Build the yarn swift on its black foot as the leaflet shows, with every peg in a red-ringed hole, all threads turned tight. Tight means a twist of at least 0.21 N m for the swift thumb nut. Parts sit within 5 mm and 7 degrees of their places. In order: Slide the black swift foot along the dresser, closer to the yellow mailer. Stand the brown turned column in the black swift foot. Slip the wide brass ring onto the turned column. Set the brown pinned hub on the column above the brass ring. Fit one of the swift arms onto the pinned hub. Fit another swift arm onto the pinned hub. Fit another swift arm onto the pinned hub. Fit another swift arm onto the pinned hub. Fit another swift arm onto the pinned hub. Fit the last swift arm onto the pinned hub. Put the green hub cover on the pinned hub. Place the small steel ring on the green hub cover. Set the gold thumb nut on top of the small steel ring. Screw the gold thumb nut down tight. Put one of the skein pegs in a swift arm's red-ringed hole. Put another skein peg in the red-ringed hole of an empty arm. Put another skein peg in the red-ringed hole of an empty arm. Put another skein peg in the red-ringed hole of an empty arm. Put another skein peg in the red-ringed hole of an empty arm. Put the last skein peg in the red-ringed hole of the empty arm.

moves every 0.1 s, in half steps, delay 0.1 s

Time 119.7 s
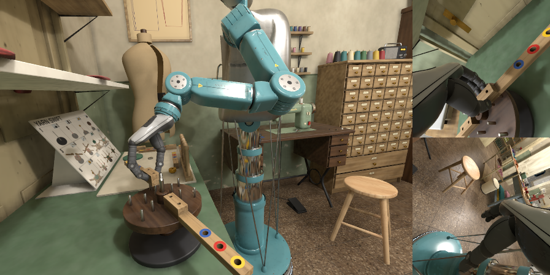C513 R565583550491596473598504482096t515488623i521606624m504606625e604502574 L465547357510598483578503563017t515468623i524437625m506437625e552506386

L500510500
L500510500
L500508500
L500506500
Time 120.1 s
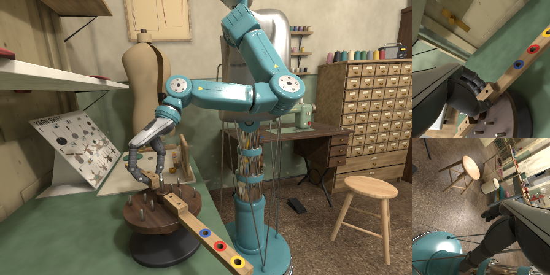C513 R565583550491596473598504482096t515488623i521606624m504606625e604502574 L465549357510598483578503563017t515468623i524437625m506437625e552506387

hold
hold
hold
L500508500
L500518502
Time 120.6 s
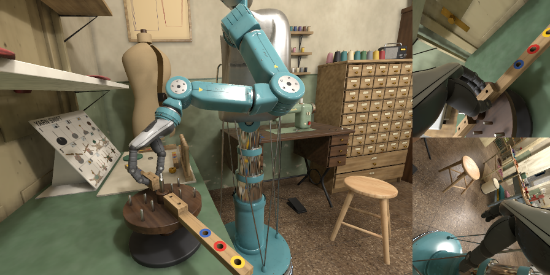C513 R565583550491596473598504482096t515488623i521606624m504606625e604502574 L465550357510598483578503563017t515468623i524437625m506437625e552507387

L500522500
L500518500t501486496i499507498m500508497
L500510500t500495499i500503499m500503499
L500504500t500501500i500499500m500499500
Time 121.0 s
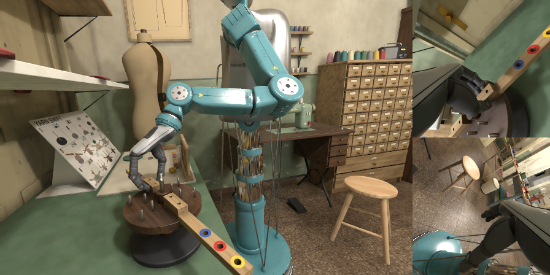C513 R565583550491596473598504482096t515488623i521606624m504606625e604502574 L465554357510598483578503563017t515469624i524437625m506437625e552507389

Lt500501500i500498500m500499500
Lt500501500i500498500m500498500
Lt500502500i500498500m500498500
Li500498500m500497500
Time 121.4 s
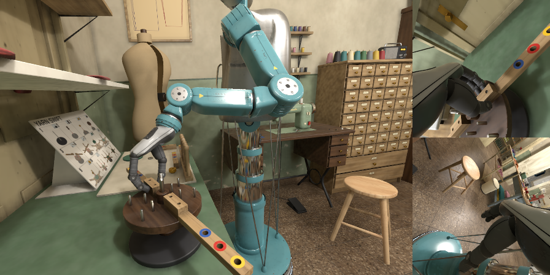C513 R565583550491596473598504482096t515488623i521606624m504606625e604502574 L465554357510598483578503563021t515471624i524435625m506435625e552508389

Li500499500m500498500
Lt500502500i500499500m500498500
Lt500502500i500499500
Li500498501
Lt501502501
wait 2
L500488500
